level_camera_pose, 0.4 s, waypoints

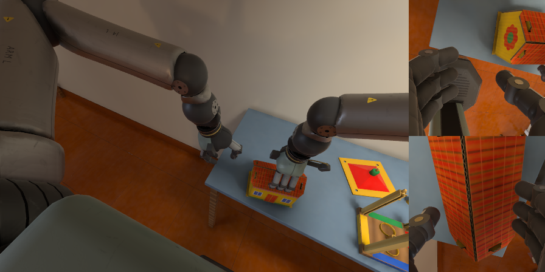R 250 556 302, 5 98 17, -26 17 -95, 79, tips 0 -50 146, 23 47 148, 0 47 148, -23 47 148. L 59 491 329, 30 95 10, 93 -27 -24, 40, tips 0 30 145, 23 -27 146, 0 -28 146, -23 -27 146. Base. Camera 700, 0 77 64, 100 0 0
R562639326505598517474517405079t500500500i500500500m500500500r500500500 L515623332530595510593473476040t500500500i500500500m500500500r500500500 B500500500

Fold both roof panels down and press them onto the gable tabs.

R563625325502600507473507404093t500494499i500508499m500508499r500508499 Lm500501500 B499500500
